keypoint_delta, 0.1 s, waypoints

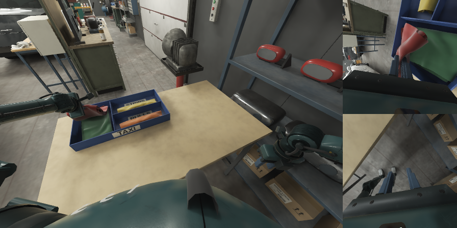R 372 497 207, 2 100 6, 99 -1 -13, 36. L -480 444 497, -32 68 66, 29 73 -62, 8. Base. Head 10 45. Camera 628, 0 71 71, 100 0 0

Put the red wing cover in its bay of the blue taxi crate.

R500501500 L502503496499497503502503497 B500500500 E501500
